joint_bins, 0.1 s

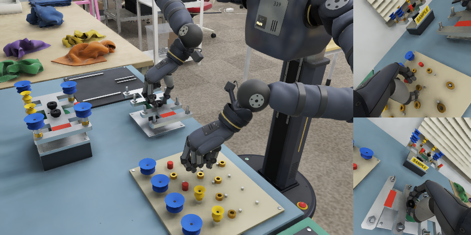R joints 97 11 -110 96 -123 77 -75, 557 18 82, 1 0 -100, 98 -18 1, 17, tips 12 29 124, 23 59 125, 7 62 125, -10 43 56, -22 41 51. L joints 46 58 -50 99 60 -58 15, 579 296 40, 0 0 -100, -94 34 0, 26, tips 15 -26 124, 24 -67 125, 6 -67 125, -10 -40 66, -22 -39 60. Torso joints 651. Base. Camera 934 791 547, -42 -74 -52, -87 49 1

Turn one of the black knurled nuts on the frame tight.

128 126 128 126 129 132 131 4 128 128 128 128 128 128 128 128 128 128 128 128 128 128 128 128 128 128 128 128 128 128 68 128 128 128 128 128 128 128 128 128 128 128 128 128 128 128 128 128 128 128
